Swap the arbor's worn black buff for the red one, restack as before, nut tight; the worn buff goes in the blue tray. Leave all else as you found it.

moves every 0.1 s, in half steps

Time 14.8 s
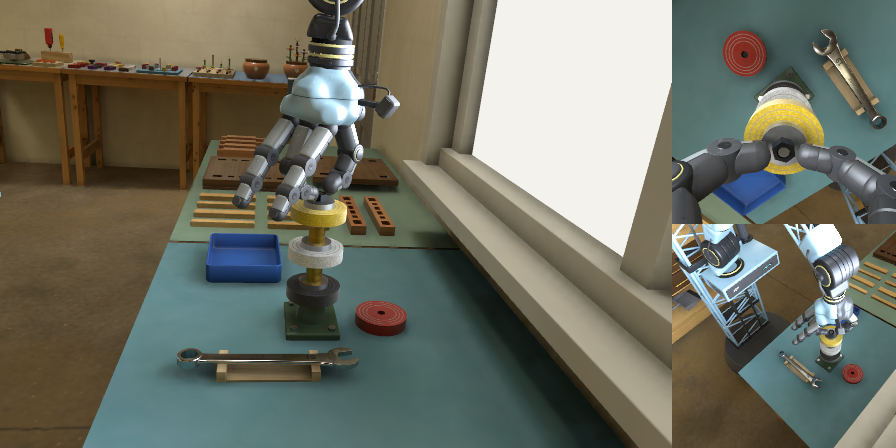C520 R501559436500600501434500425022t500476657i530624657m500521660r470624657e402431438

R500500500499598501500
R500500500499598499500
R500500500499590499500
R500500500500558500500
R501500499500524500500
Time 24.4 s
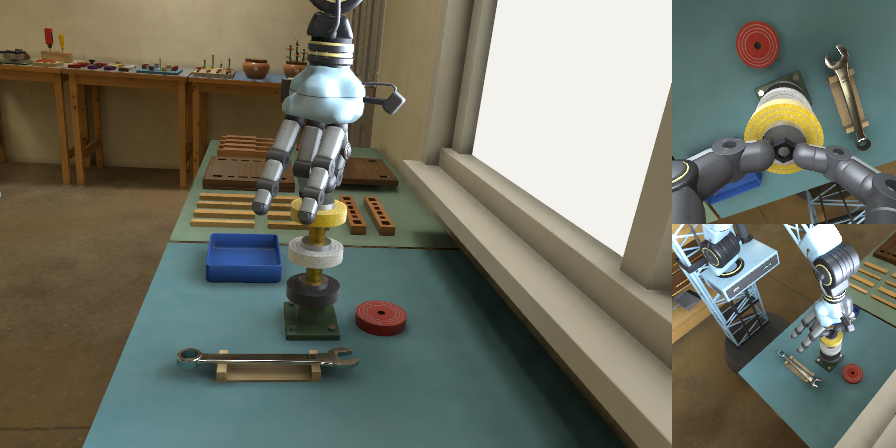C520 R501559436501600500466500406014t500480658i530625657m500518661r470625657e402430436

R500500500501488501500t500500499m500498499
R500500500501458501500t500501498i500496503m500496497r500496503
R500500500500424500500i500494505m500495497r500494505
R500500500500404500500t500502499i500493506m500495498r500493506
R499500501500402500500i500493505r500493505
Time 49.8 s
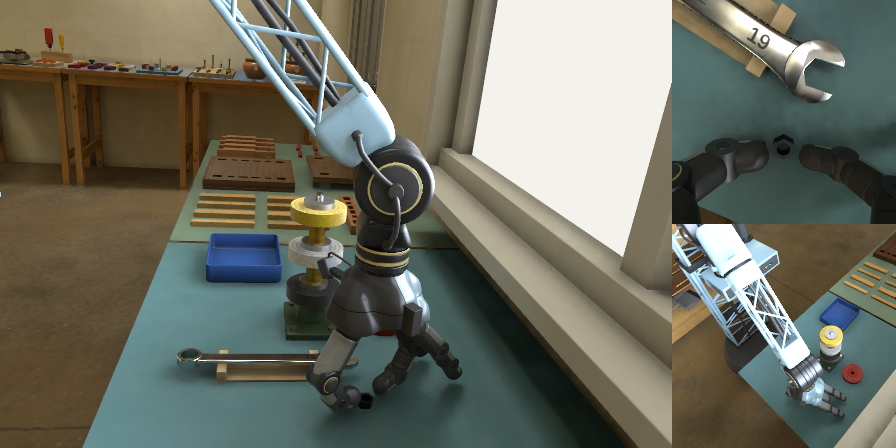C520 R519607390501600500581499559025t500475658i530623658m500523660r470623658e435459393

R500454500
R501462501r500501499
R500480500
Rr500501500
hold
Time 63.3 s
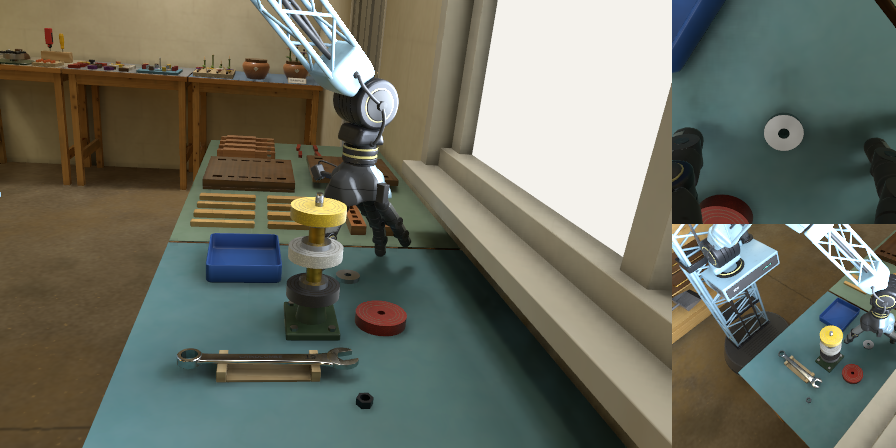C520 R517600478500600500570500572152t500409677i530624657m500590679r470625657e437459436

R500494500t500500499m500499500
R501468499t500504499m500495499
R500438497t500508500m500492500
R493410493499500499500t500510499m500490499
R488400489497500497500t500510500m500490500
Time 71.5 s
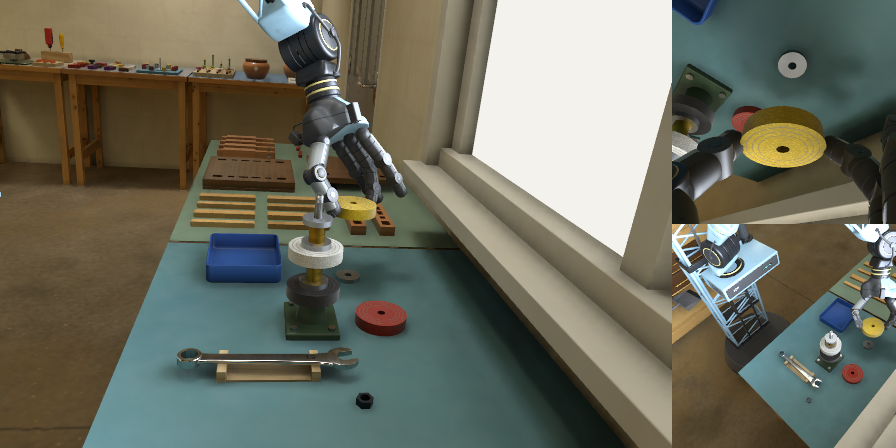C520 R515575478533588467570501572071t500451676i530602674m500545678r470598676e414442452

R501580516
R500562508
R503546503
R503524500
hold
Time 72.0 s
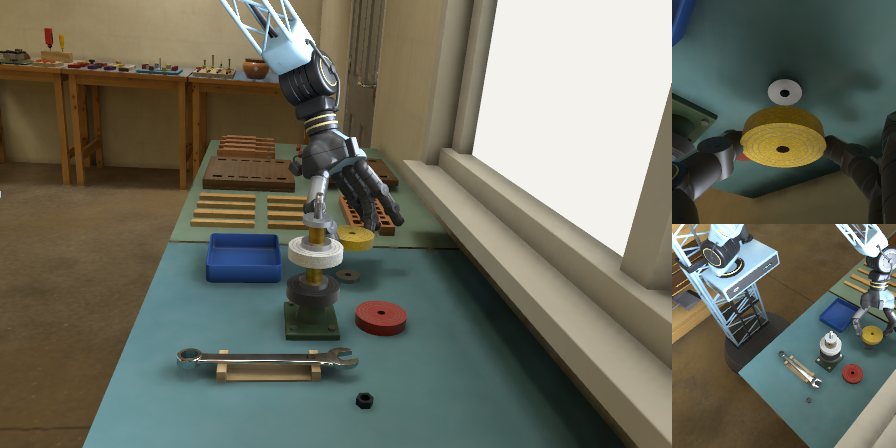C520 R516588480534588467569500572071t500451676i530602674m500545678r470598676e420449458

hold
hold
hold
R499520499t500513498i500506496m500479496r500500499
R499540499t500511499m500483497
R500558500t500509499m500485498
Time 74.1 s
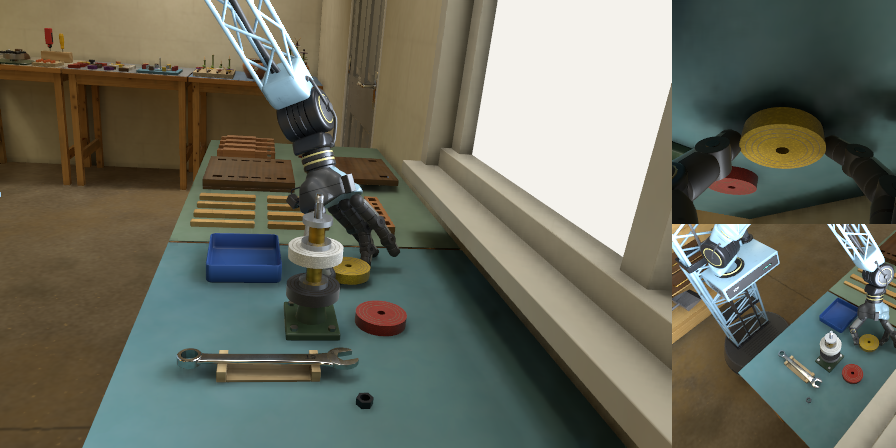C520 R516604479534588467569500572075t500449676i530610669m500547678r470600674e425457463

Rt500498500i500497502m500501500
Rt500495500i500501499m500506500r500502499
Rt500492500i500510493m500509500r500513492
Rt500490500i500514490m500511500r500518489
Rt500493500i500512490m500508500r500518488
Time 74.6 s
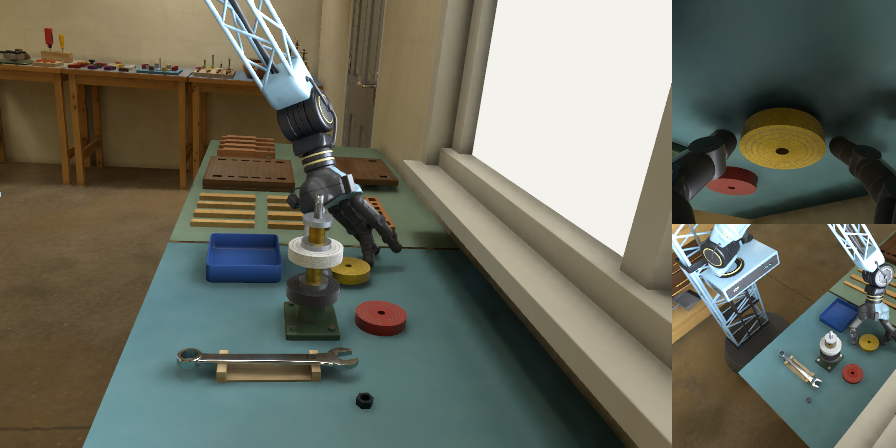C520 R516604479534588467569500572093t500441676i530618663m500556678r470613666e426457463

Ri500508493r500513490
Ri500505496r500508493
R500490500i500503497
R499474499i500505496
R497458500i500503497r500502499
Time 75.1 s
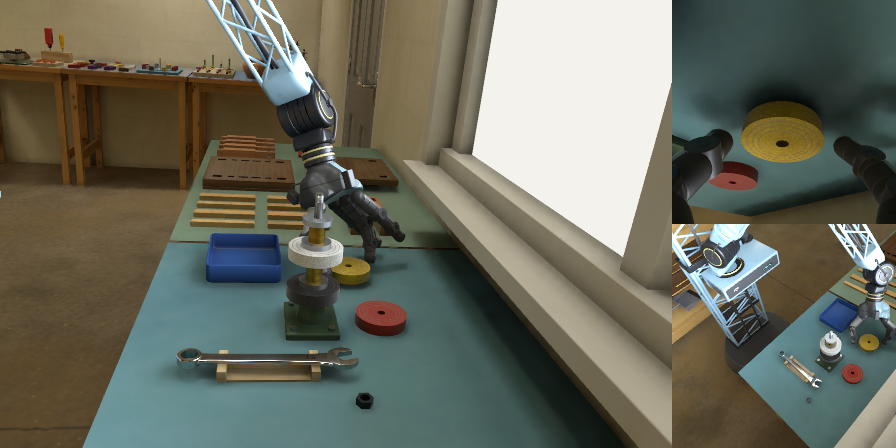C520 R516601479534588467569500572097t500439676i530623659m500559678r470624658e425456463

R499448499
R500456500
hold
hold
hold
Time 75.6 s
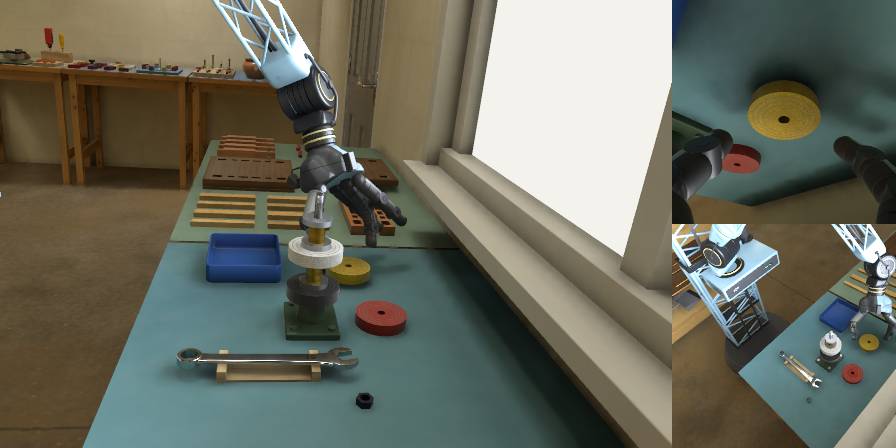C520 R515594480534588468569500572097t500438676i530624657m500559678r470625657e422452460

hold
R499498499m500501500
Rt500495501m500505501
Rt500486503m500515502
Rt500477502m500525501
Rt500473499m500521500
Rt500481498m500517498
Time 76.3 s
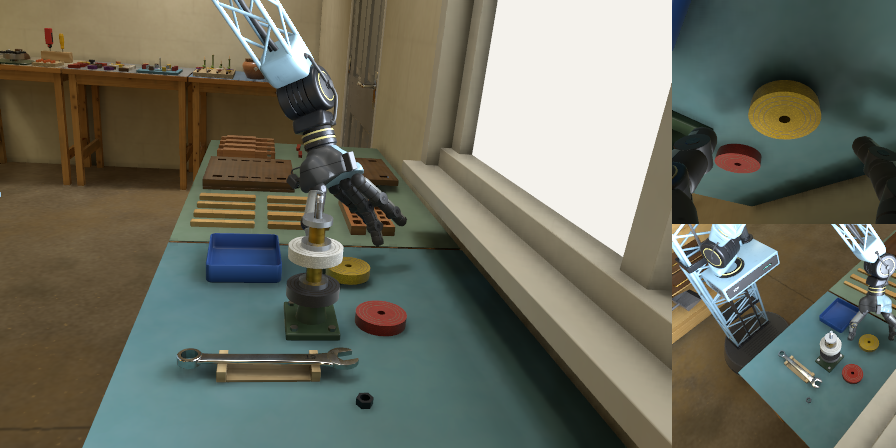C520 R515594479534588467569500572133t500422679i530624657m500579680r470625657e422452460

Rt500490498
Rt500496498
hold
R500494500t500501499m500498500
R500468497t500504500m500495500
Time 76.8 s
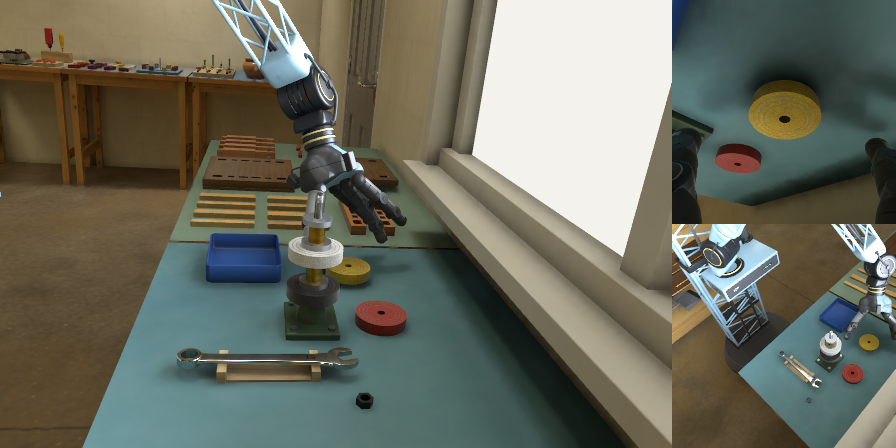C520 R515594479534588467569500572152t500408676i530624657m500590678r470625657e421451460

R500436494501500501500t500508500m500492500e481468466
R495406486504500504500t500510500m500490500
R493394474505500506500t500510499m500490499
R489392461508500509500t500509499m500490499
R485396447512502513500t500507499m500490499
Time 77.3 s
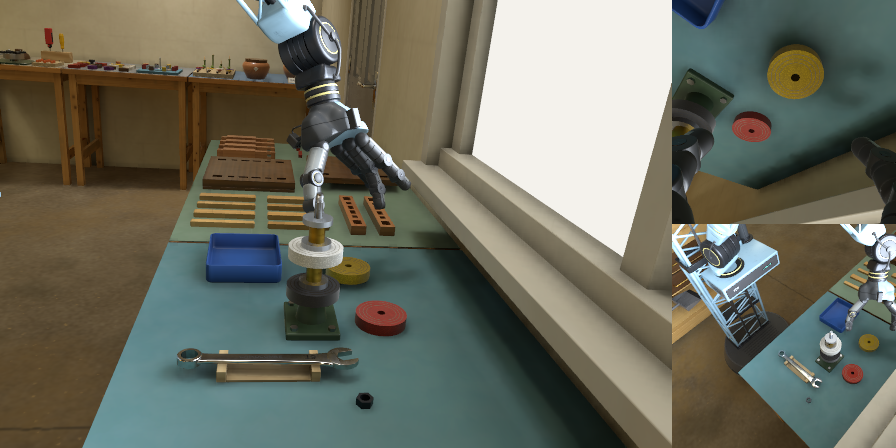C520 R514575476532590470569500572133t500420676i530625657m500577678r470625657e413440448

R480408429516502518500t500506500m500489500
R476420417519500521500t500506500m500489500
R471434405520500522500t500507500m500488500e456462427
R470446398523502525500t500508500m500489500e456468448
R468458392524502527500t500508499m500488500e465476461
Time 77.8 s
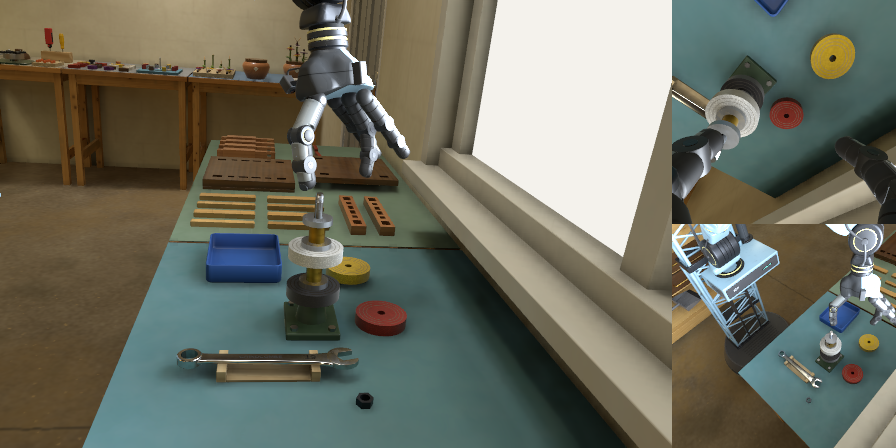C520 R508555457517597483569500572108t500430676i530625657m500560678r470625657e402430430

R470472395525500526500t500508500m500488501e480486456
R475500412520500520500t500509500m500488496e498498456
R482522438513502515500t500509500m500489492
R490526471507502510500t500510500m500495496
R496512490t500510500m500497495
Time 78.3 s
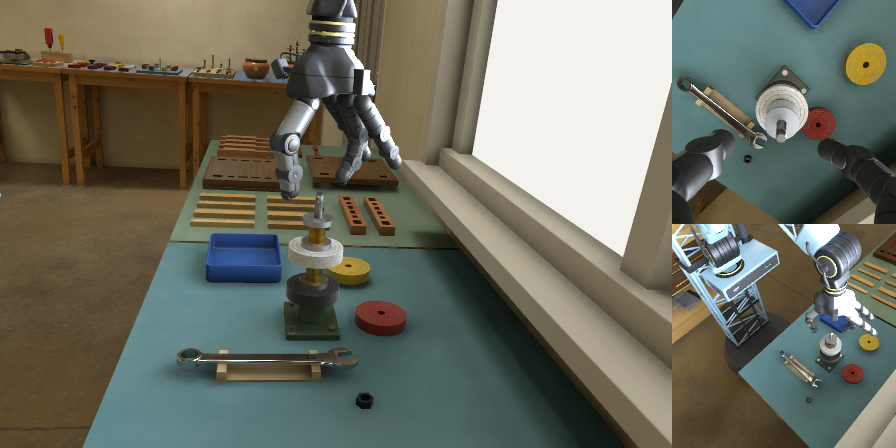C520 R501553437501600500569500572076t500442676i530625657m500542672r470625657e401429421

Rt500509500
Rt500510495
Rt500505497
Rt500503500i500498502m500494496r500498502
R500510500t500504502i500493506m500489494r500494505
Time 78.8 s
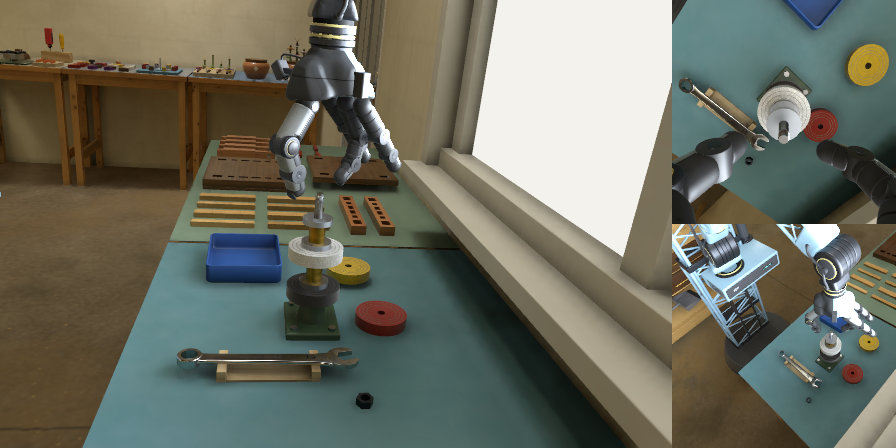C520 R501553436500600500570500572063t500453673i530624657m500539669r470625657e401429421

R501526499t500504495i500501500m500498495r500500499
R500538497t500507488m500500494r500502498
R499542499t500508486m500504499
R500540500t500505497i500500501m500497497r500500501
R500538500t500498501i500501500m500500499r500500501
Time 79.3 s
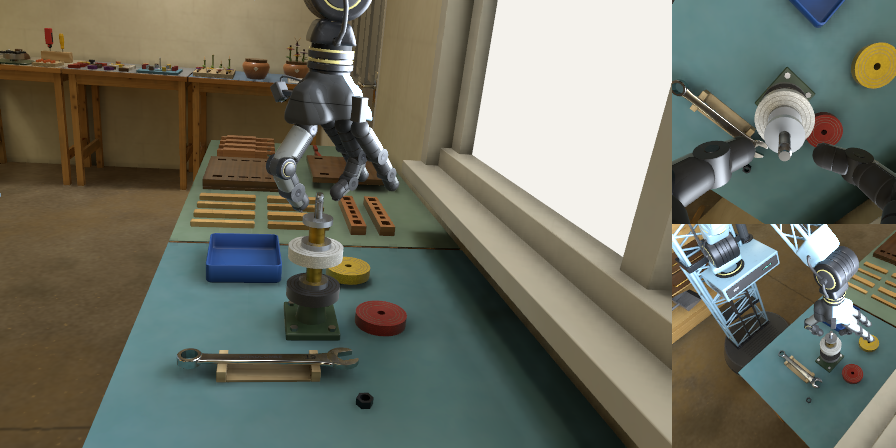C520 R501562436500600500570500572050t500463663i530625657m500535662r470625656e405431421

R500532500t500499498
R497528500t500501497m500499499
R500518500t500502499i500496503m500494498r500497503
R500508500t500501497i500501500m500501500r500501499
R500500500t500500498
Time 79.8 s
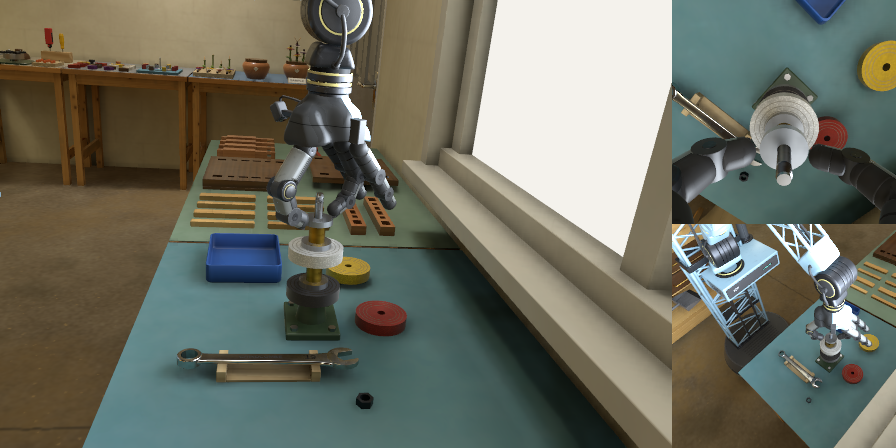C520 R501568436500600500570500572045t500463662i530622659m500531660r470623658e408433421

hold
Rt500499499r500504496
Rt500501498m500498499r500504497
Rt500505499m500495499
Rt500508499m500491499
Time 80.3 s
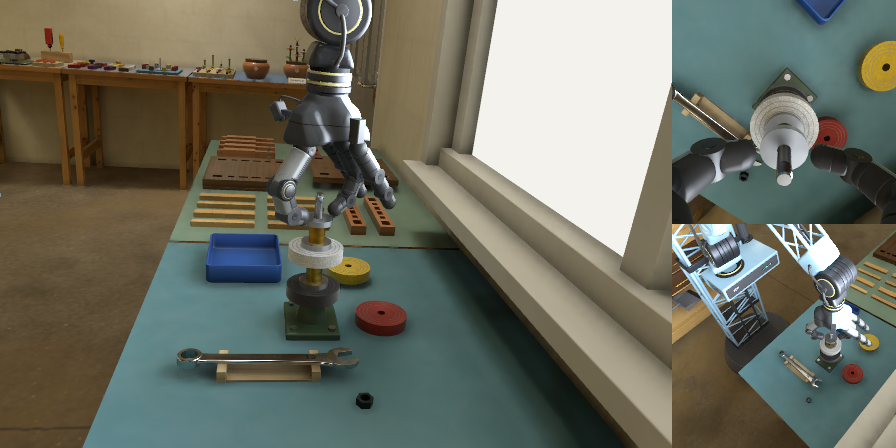C520 R501568436500600500570500572044t500465658i530624657m500532660r470624658e408432421

Rt500510500m500489500
Rt500507500m500490500
Rt500500499m500499500
Rt500503498i500498502m500494497r500498502
Rt500506496i500493505m500489494r500493506
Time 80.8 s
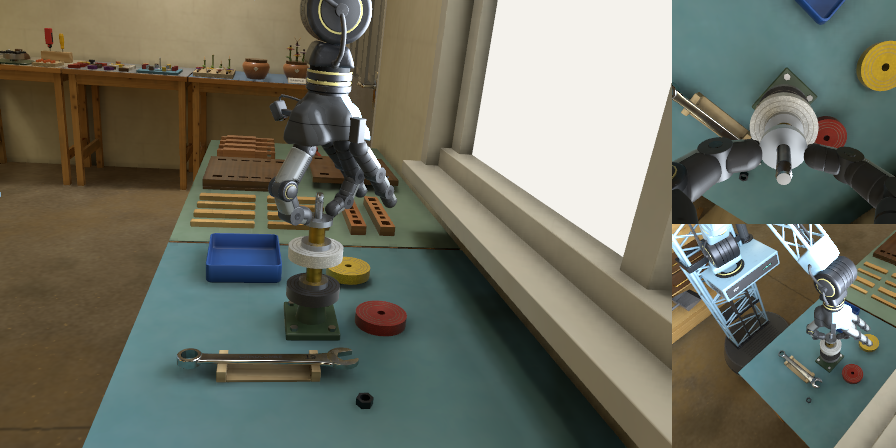C520 R501568436500600500570500572035t500469658i530624658m500527660r470624657e408432421

Rt500509496i500493506m500486493
Ri500492506r500493506
R500500500t500510496i500492506m500485494r500492506
Ri500492506r500492506
R500498500i500492505r500492506
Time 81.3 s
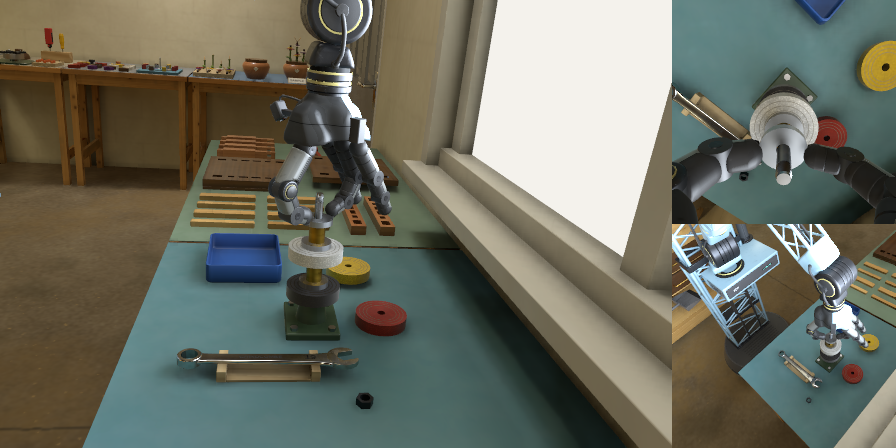C520 R501568436500600500570500572035t500469659i530612667m500527660r470612667e408432421

R500496500i500492505r500492505
Ri500492505
R500494500i500492505r500497502
R500490500i500492504r500496502
R500476500i500492504r500496502
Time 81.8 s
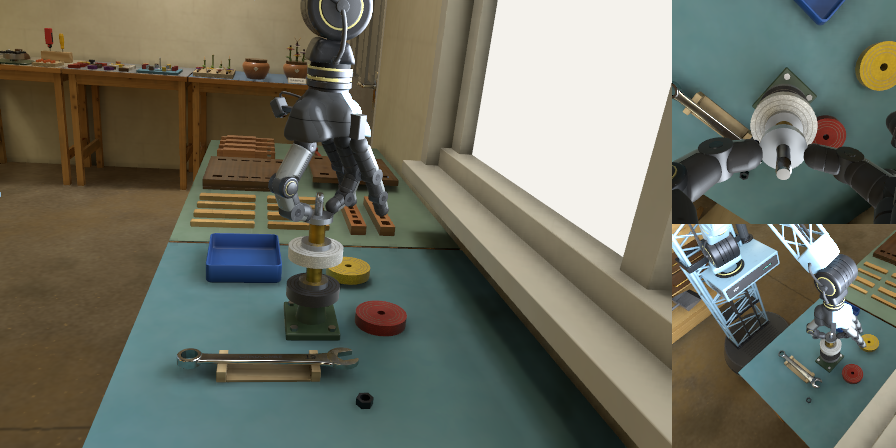C520 R501566436500600500570500572035t500469659i530600674m500527660r470604672e407432421

R500462500i500494503r500497501
R500452500i500496502r500497501
R499450499t500510496m500486494r500496502
R501454499r500495503
R500462500r500495502
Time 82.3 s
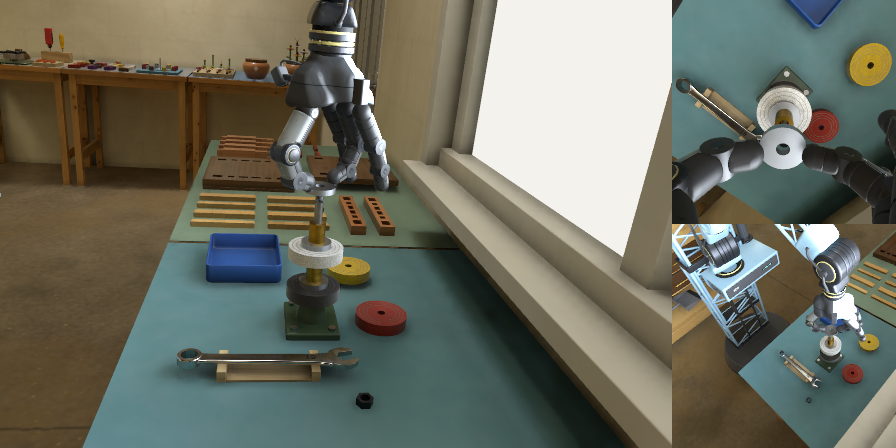C520 R501554436500600500570500572032t500471659i530595676m500526660r470598675e402429421

R500480500
R500492500
hold
hold
R499498501
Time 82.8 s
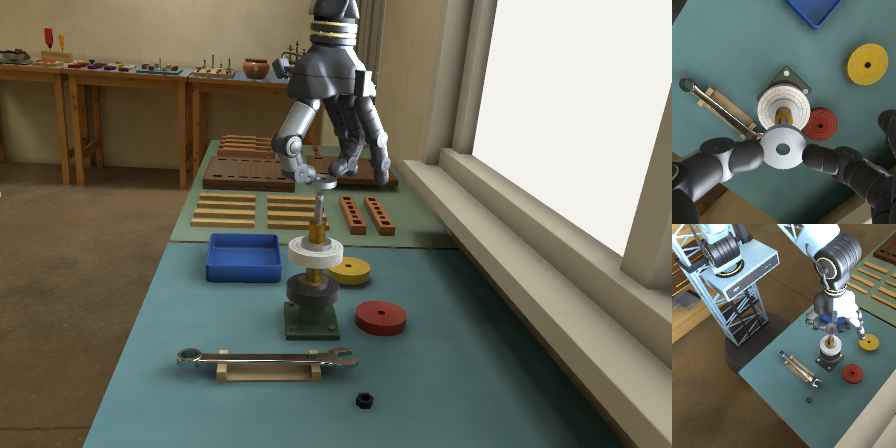C520 R501553436500600500570500572032t500471659i530595676m500526660r470595676e401429421

R502486511
R511480528
R521496556
R528524579
R533544594
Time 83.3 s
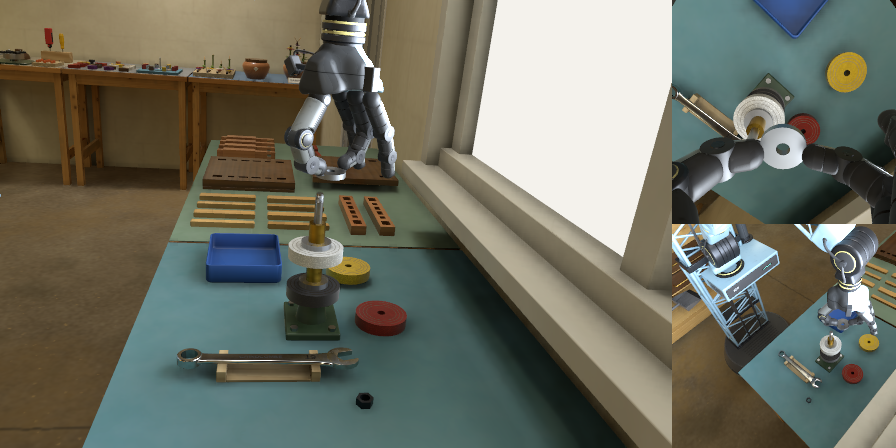C520 R506554448500600500570500572032t500471659i530595676m500526660r470595676e404431424

R534550595
R533556591
R532566587
R527578578
R522584566
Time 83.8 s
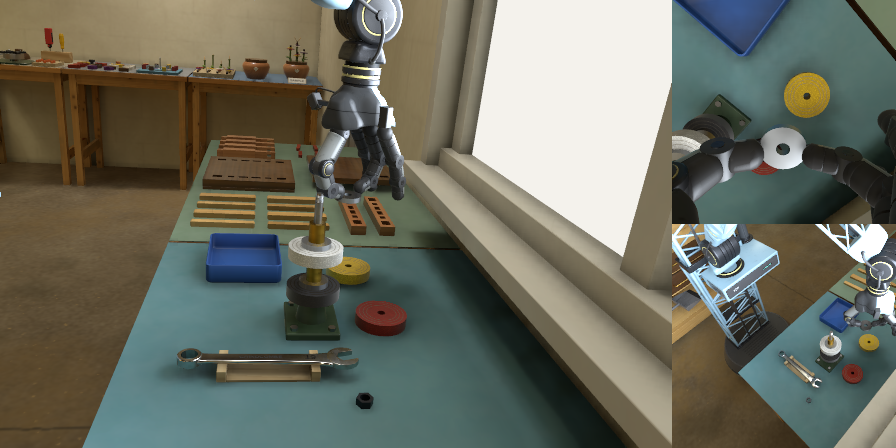C520 R514570470499600500570501572032t500471659i530595676m500526660r470595676e419442435

R516584550
R514582536
R509588525
R508592517
R504578510
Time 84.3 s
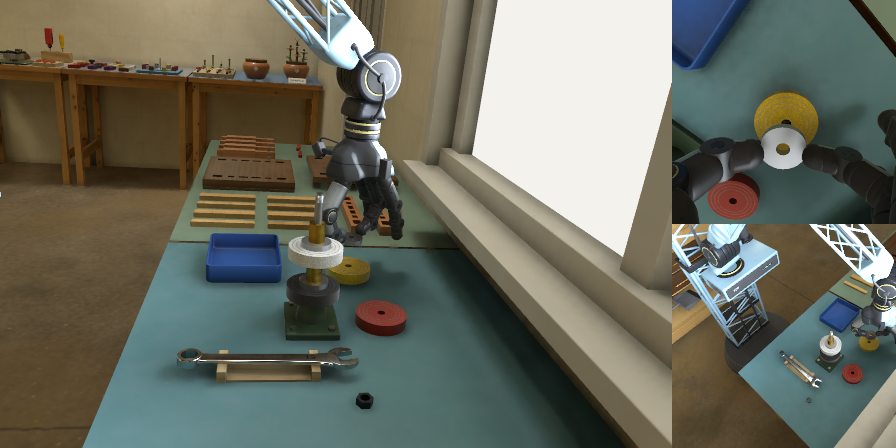C520 R517592478499600500570501572032t500471659i530595676m500526660r470595676e430453442

R503556506
R499528501
hold
hold
R500498500
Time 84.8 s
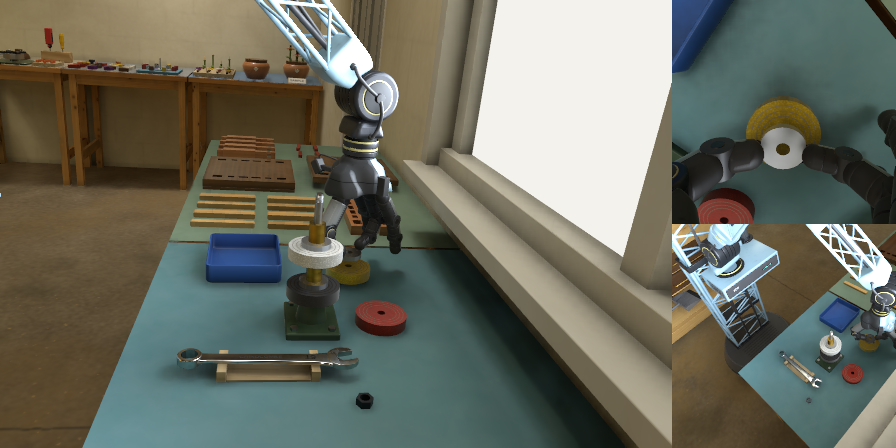C520 R517597478500600500570500572032t500471659i530595676m500526660r470595676e433457443

hold
R500506500
R499518499
R500526497
R501524499
R500512500
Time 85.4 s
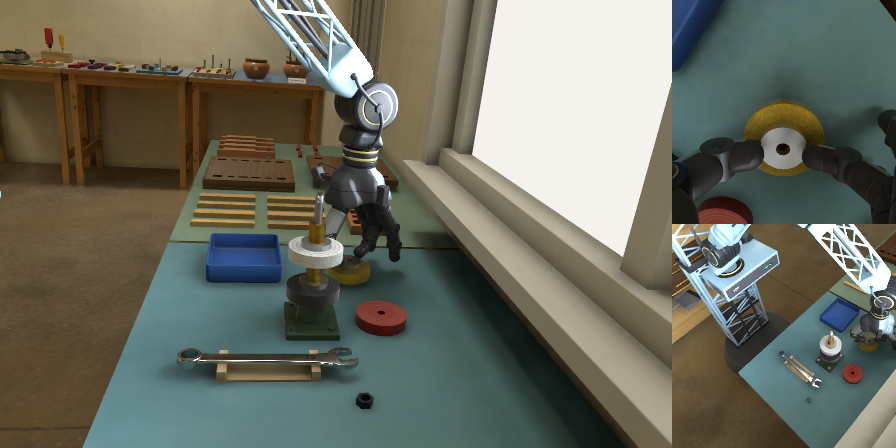C520 R517601478500600500570500572032t500471659i530595676m500526660r470595676e435459443

hold
hold
hold
Rt500507496m500490496r500499500
Rt500503499m500496499r500499500
Rt500499500m500501500r500501500
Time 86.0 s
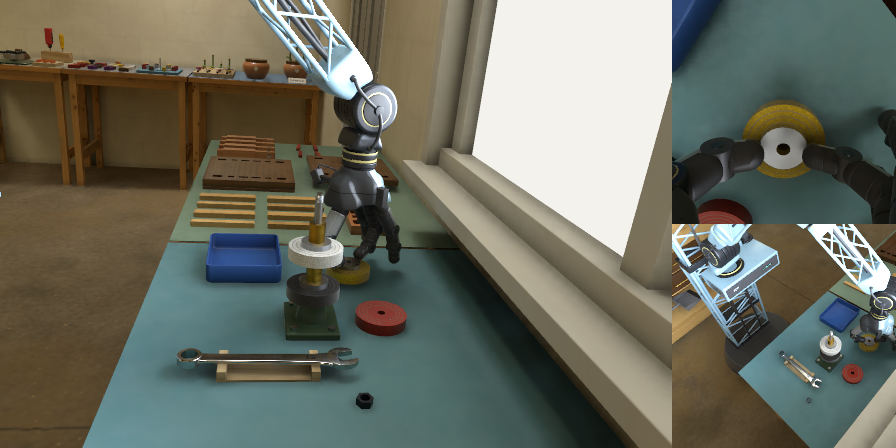C520 R517602478500600500570500572032t500471659i530595676m500526661r470594676e435459444

Rr500501500
Rt500498500m500501500
Rt500497500i500507497m500503500r500506497
Rt500494500i500517491m500506500r500516491
Rt500492502i500523486m500509502r500517490
Rt500490507i500520487m500511507r500516490
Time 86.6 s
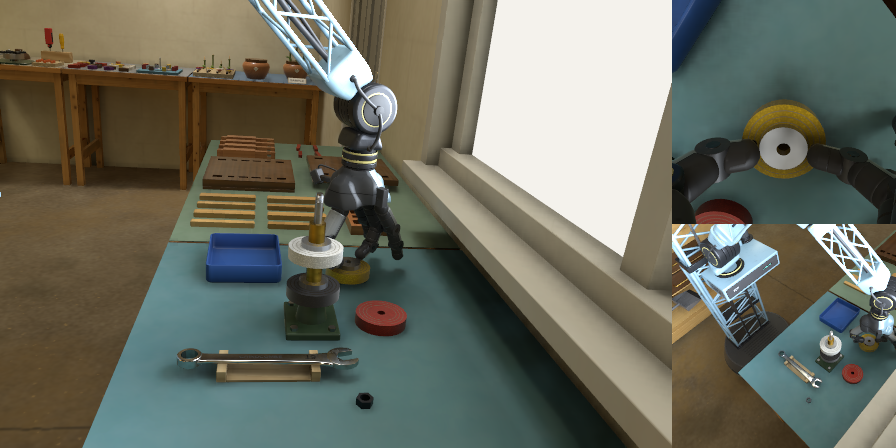C520 R517602478500600500570500572043t500466659i530609669m500532661r470608669e435459444

Rt500492507i500513490m500509508r500514490
Ri500508493r500511492
Ri500505496m500503504r500508494
Rt500496502m500503502
Rt500497500m500503502
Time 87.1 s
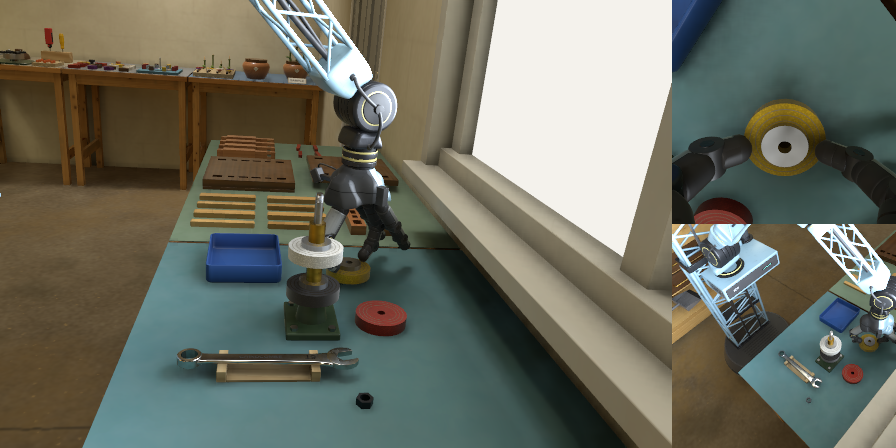C520 R517602478500600500570500572057t500459666i530624657m500539668r470624658e435459443

Rt500498499m500503502r500501499
Rt500501498
Rm500502501r500502498
hold
R499500499t500501500
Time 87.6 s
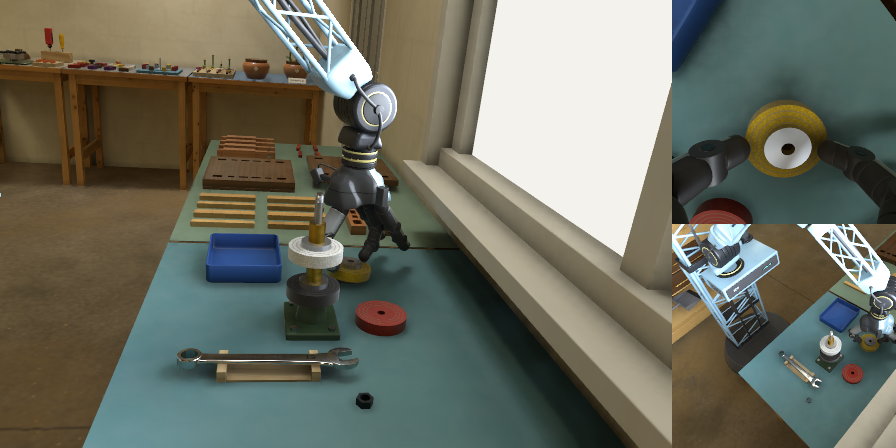C520 R517602478500600500570500572060t500458665i530624657m500541669r470623659e435459443

R499486499r500503497
R500470500t500500501
R500460500
R500460500t500499501m500499499
R500476500
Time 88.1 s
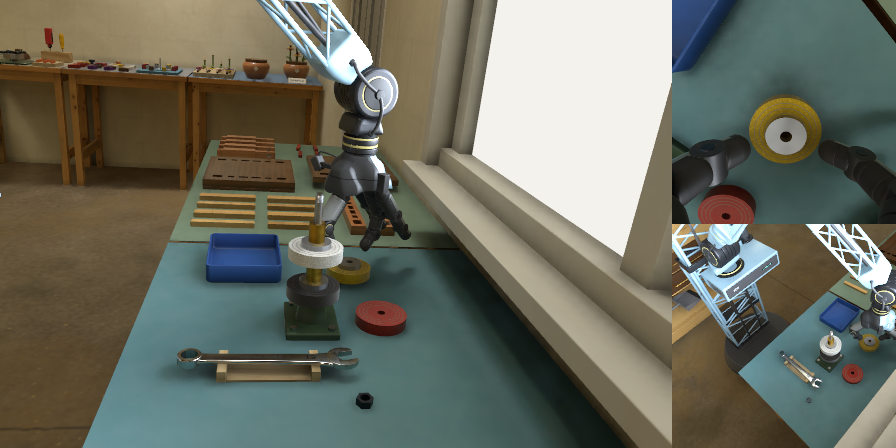C520 R516596478500600500569500572061t500458666i530624657m500542670r470623659e432456442

Rt500500501
hold
R500500500
hold
Rt500497502m500502502
Rt500486508m500513507
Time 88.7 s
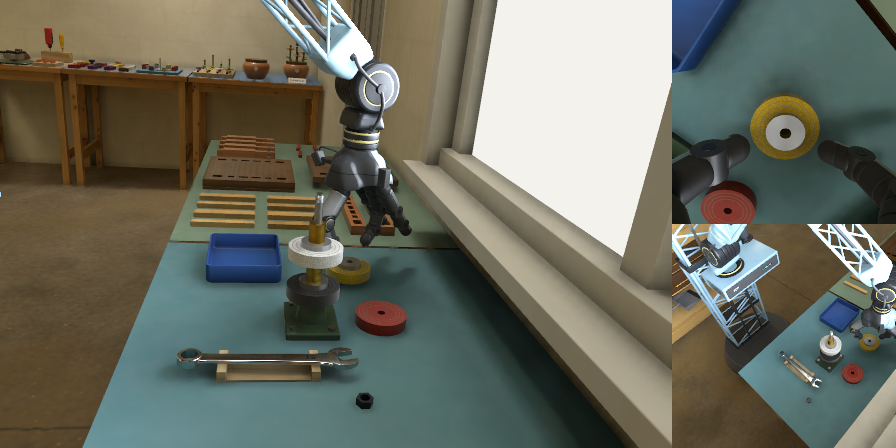C520 R517594478500600500570500572063t500456668i530624657m500542670r470623659e432455442

Rt500468512m500525510
Rt500461509m500537508
Rt500466503m500533503
hold
Rm500513498
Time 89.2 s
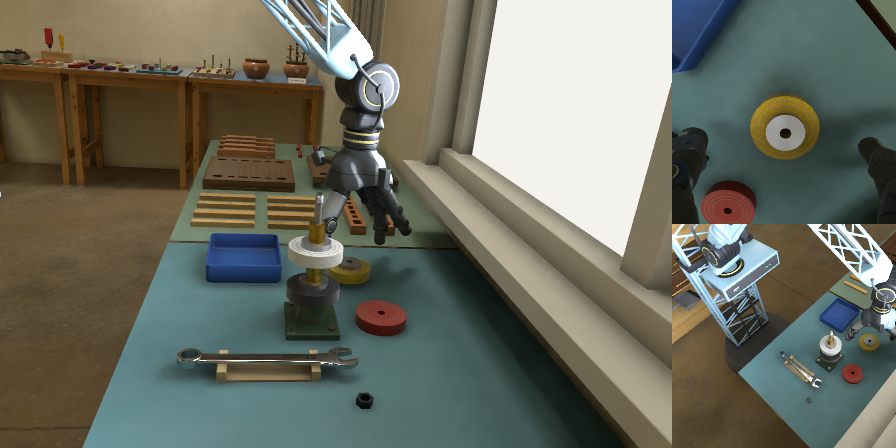C520 R517594478500600500570500572150t500413677i530624657m500585679r470623659e432455442

Rt500494499
Rt500495498
R499484499t500500499m500495500r500502498
R500456497t500506499m500490500
R495430494499498499500t500509499m500488500
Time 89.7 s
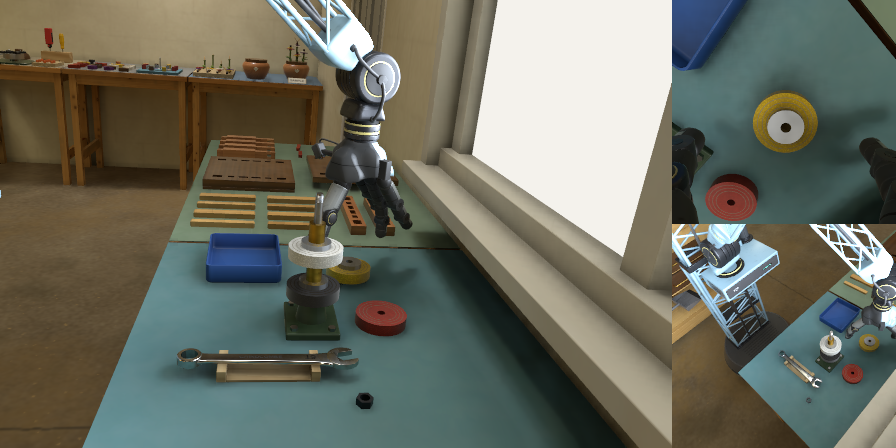C520 R516588478500600500569500572147t500413676i530624657m500583678r470622660e430453442

R489418488497498497500t500510500m500489500
R487416482496498496500t500510500m500490500
R491416475493498495500t500508500m500490500
R493416466491496492500t500507500m500489500
R487414455488494489500t500506499m500488500
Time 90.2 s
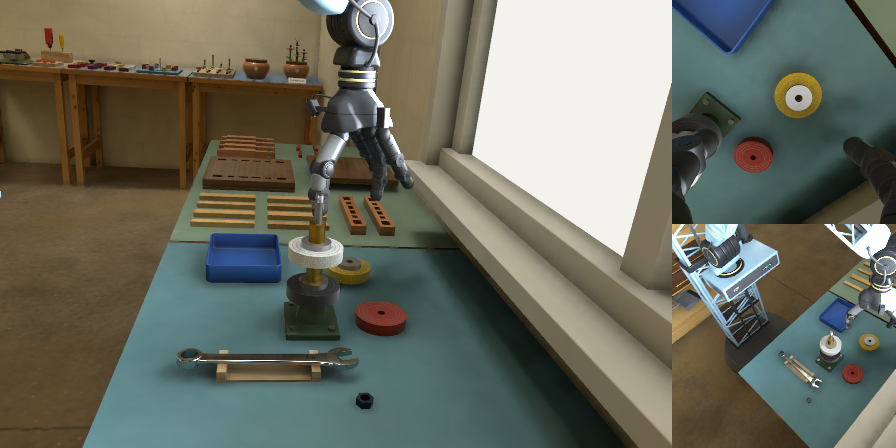C520 R514568472506600495567500574118t500426676i530624657m500567678r470622660e419442439

R475416442487492485500t500507499m500489500
R470422430484492482500t500508500m500495500
R468436422481490479500t500508500m500496500
R464446417480490478500t500509500
R460456410480490478500t500498500m500497500
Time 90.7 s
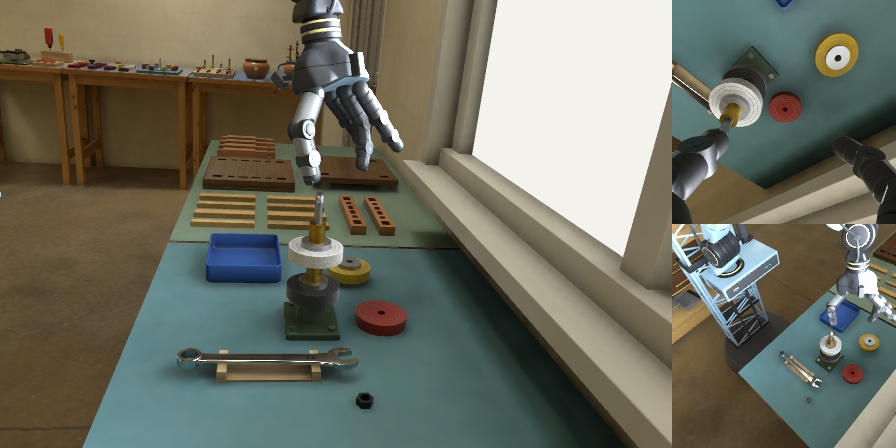C520 R507552455522596484562499579101t500435676i530624657m500559678r470622660e397428435

R460462407480490475500t500501500i500498501m500491500r500501499
R465482419483490478500i500500499m500499500r500503497
R474510440487492482500t500505500i500501499m500501500
R486524464491496490500t500506500m500504500r500505496
R495520486
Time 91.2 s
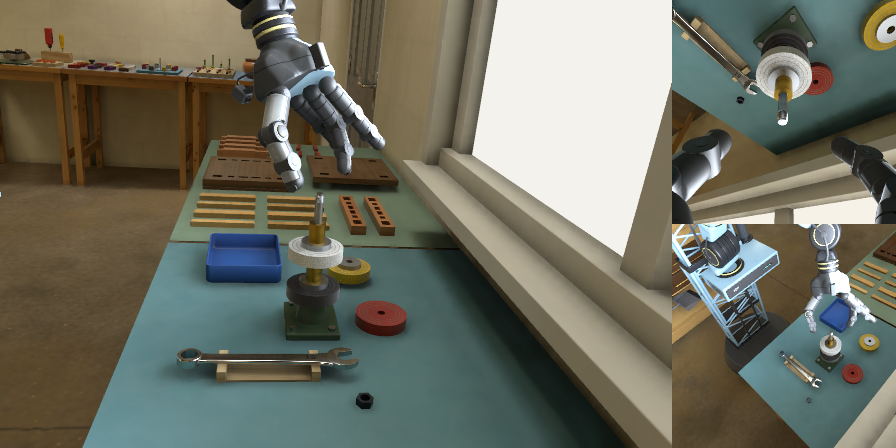C520 R500550437539588474556500583095t500438676i530625657m500557678r470623659e382421432

hold
Rr500501499
hold
R500504500
R500522500
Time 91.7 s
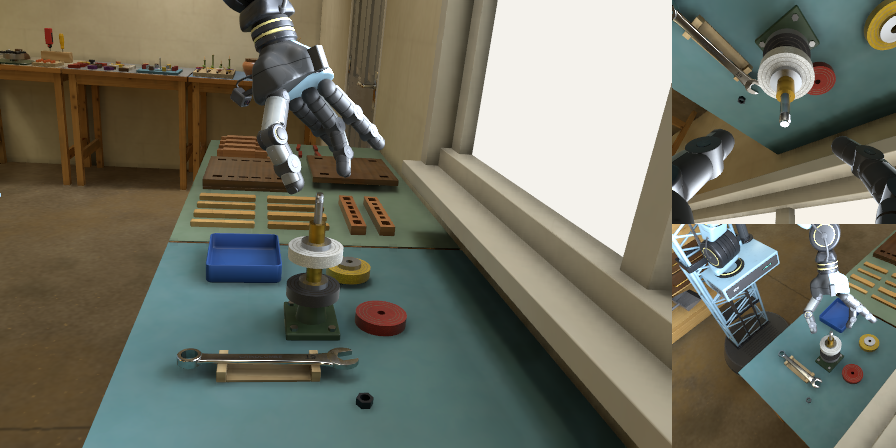C520 R500550437539588474556500583094t500440676i530625657m500557678r470625657e382421432

R500544500
R500566500
R497576500
R497582500
R500576500
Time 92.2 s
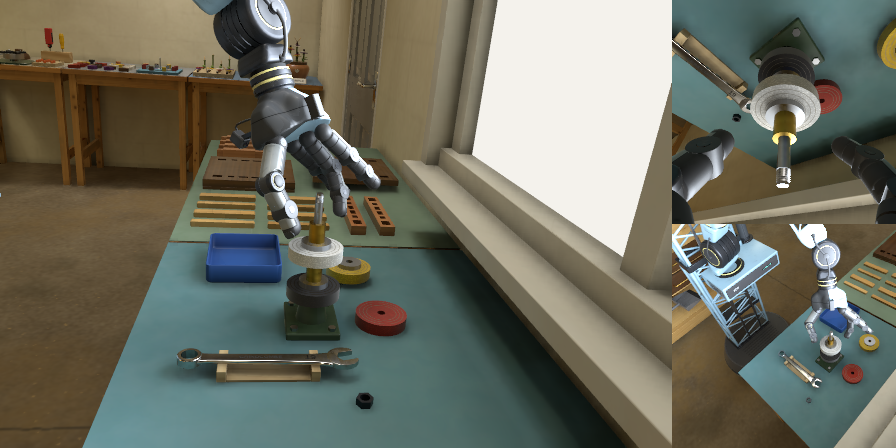C520 R500568437539588474556500583094t500440676i530625657m500557678r470625657e391425437

R500560500
R500540500
R500526500
R500522500
hold
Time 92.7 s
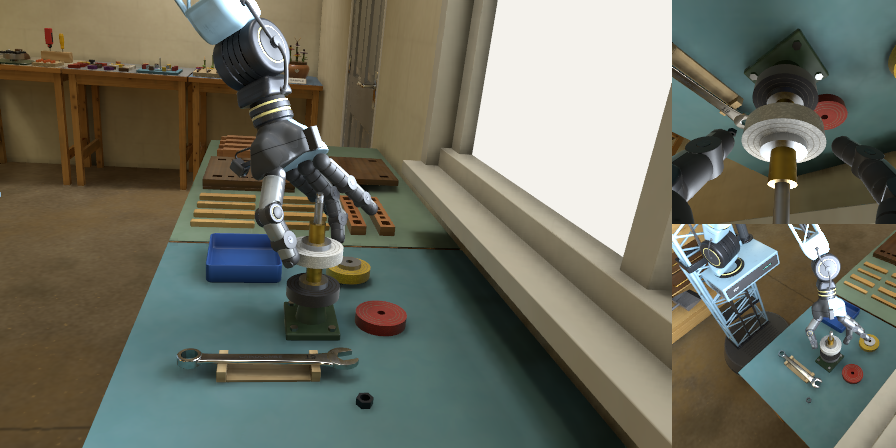C520 R500577437539588474556500583094t500440676i530625657m500557678r470625657e398429442

R499504499
R499500499
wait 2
R501500501t500503500m500497500
Rt500506500m500493500
Rt500509500m500490500
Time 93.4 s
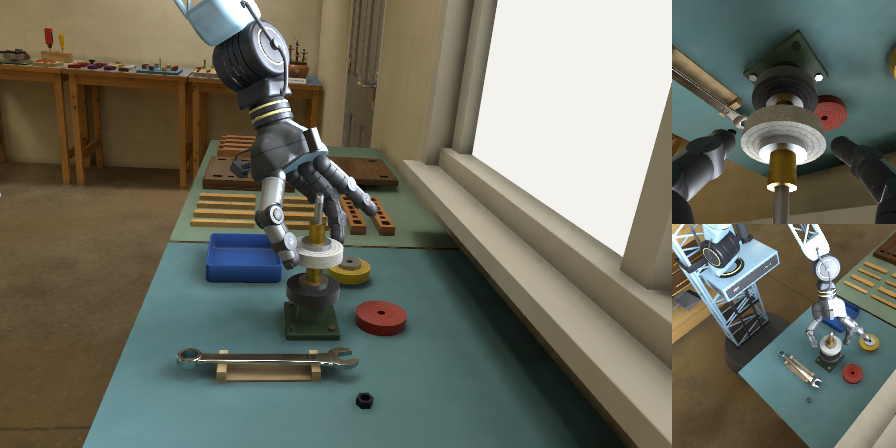C520 R500577437539588474556500583092t500441676i530625657m500556678r470625657e398429442

Rt500510500m500488500
Rt500509500m500488500
Rt500510500m500494500
Rt500504499i500498502m500493499r500498502
Rt500509499i500493506m500484498r500494505
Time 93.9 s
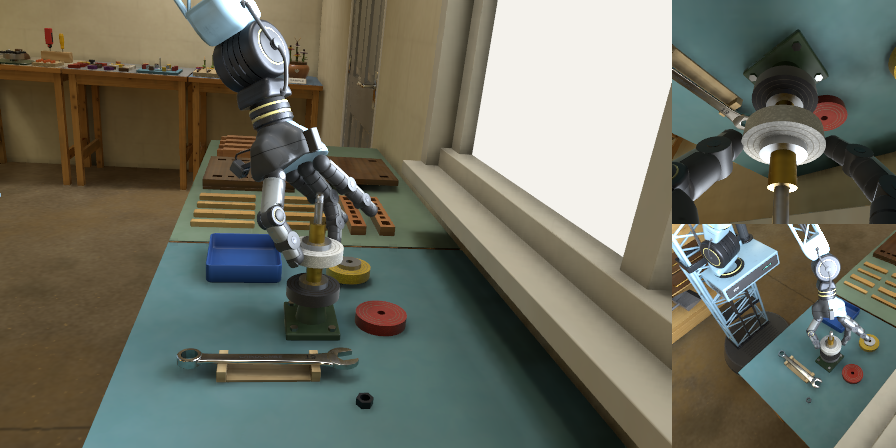C520 R500577437539588474556500583074t500450676i530624657m500547678r470624658e398429442

Rt500513498m500476495r500493506
R500498500i500493506r500493506
Rt500516498i500492506m500475495r500492506
Rt500517498i500492506r500492506
Ri500492506r500492506
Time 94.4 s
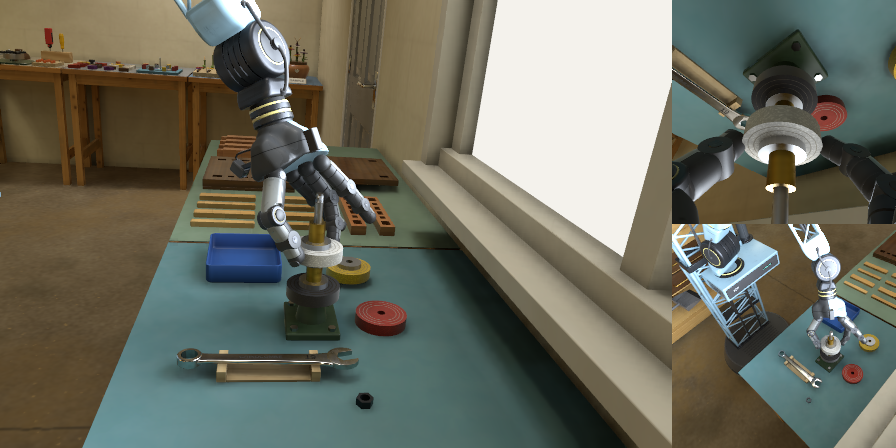C520 R500577437539588474556500583068t500452676i530612667m500543678r470612667e398429442

Ri500492505r500492505
hold
hold
R500498500i500495502m500476495r500495502
Ri500494503r500494503
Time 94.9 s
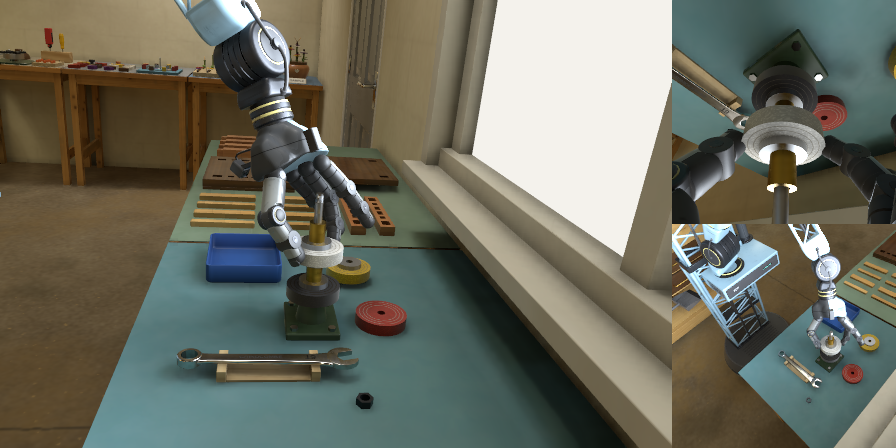C520 R500577437539588474556500583069t500452676i530603672m500544678r470603672e398429442

Ri500494503r500494503
R499498501i500494503r500494503
R499496501
R500496500i500496502r500496502
R500494500
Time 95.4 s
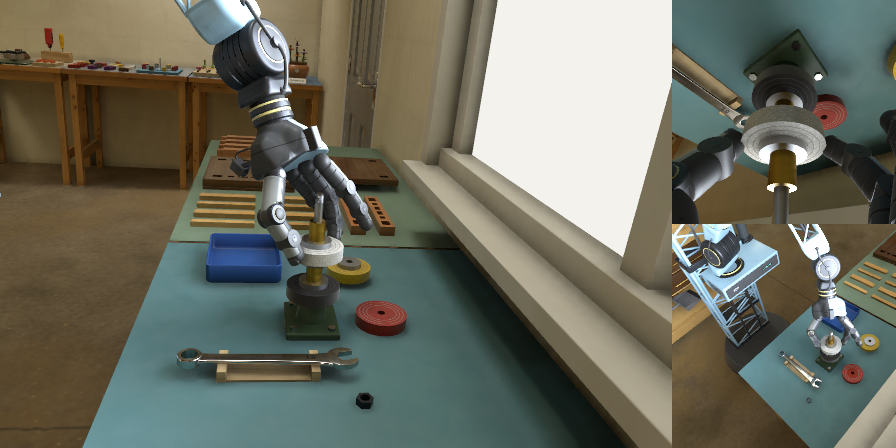C520 R500577437539588474556500583071t500451676i530596676m500545678r470596676e398429442

R500490500
R500474500
R500458500
R500444500
R500442500
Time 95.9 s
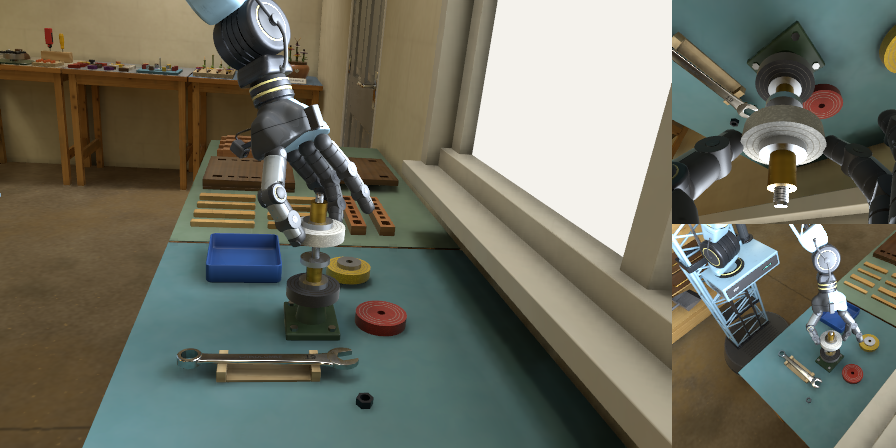C520 R500568437539588474556500583072t500451676i530595676m500546678r470595676e393426439

R500440500
R497442500
R500440500
R500442500
R500446500
